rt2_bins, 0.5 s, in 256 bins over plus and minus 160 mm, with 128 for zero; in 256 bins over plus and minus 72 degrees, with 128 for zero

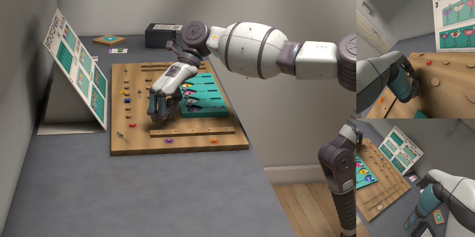R 538 -547 283, 0 0 -100, 100 0 0, 119, tips 21 -14 152, 30 130 154, 6 130 155. L 868 16 32, 8 1 -100, -89 -45 -8, 0, tips 24 -43 133, 28 -68 136, 9 -55 84. Camera 1542 1374 696, -43 -81 -40, -88 47 0

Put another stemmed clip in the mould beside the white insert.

0 128 128 128 128 128 128 0 128 128 128 128 128 128 128 128 128 89 112 152 128 129 69 254 128 128 128 128 128 128 128 128 128
